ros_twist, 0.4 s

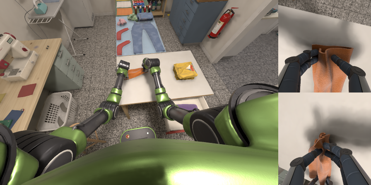R 695 -157 882, 23 7 -97, -93 -26 -24, 0, tips 0 -13 146, 12 3 146, -12 4 147. L 683 32 843, 4 0 -100, 100 7 4, 33, tips 0 25 145, 12 -25 147, -12 -24 147. Base. Head -9 63. Camera 97 -10 1598, 45 -7 -89, -15 -99 0

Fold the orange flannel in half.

right_twist: {linear: {x: 0.000, y: 0.000, z: 0.000}, angular: {x: 0.00, y: 0.00, z: 0.00}}
right_gripper: {position: 0.000}
right_thumb: {thumb_x: 0.000, thumb_y: 0.000, thumb_z: 0.000}
right_index: {index_x: 0.000, index_y: 0.000, index_z: 0.000}
right_middle: {middle_x: 0.000, middle_y: 0.000, middle_z: 0.000}
left_twist: {linear: {x: 0.002, y: 0.000, z: 0.002}, angular: {x: -0.02, y: 0.03, z: 0.00}}
left_gripper: {position: 0.019}
left_thumb: {thumb_x: 0.000, thumb_y: -0.014, thumb_z: 0.000}
left_index: {index_x: 0.000, index_y: 0.016, index_z: 0.000}
left_middle: {middle_x: 0.000, middle_y: 0.014, middle_z: 0.000}
cmd_vel: {linear: {x: 0.000, y: 0.000}, angular: {z: 0.000}}
head: {pan: 0.00, tilt: 0.00}
